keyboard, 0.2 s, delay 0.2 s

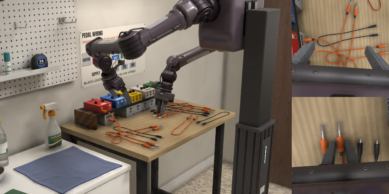R 81 726 2149, -23 95 -20, -66 0 75, 21. L -112 557 1872, 37 88 29, 62 0 -78, 110. Base. Camera 741, 0 28 96, 100 -1 0

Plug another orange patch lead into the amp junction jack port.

R> x21
